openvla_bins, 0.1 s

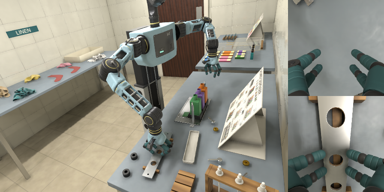R 76 283 908, 16 87 46, -90 -6 44, 34, tips 19 -25 110, 19 25 110, -19 25 110, -19 -25 110. L 513 -167 1364, 17 87 46, -43 -35 83, 61, tips 19 39 131, 19 -39 131, -19 -38 131, -19 38 131. Base. Camera 686, -17 -87 -46

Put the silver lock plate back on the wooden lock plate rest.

128 128 128 128 128 128 87 128 125 130 128 132 130 128 132 130 128 124 130 128 128 128 128 128 128 140 128 128 128 128 128 128 128 128 128 128 128 128 128 128 128
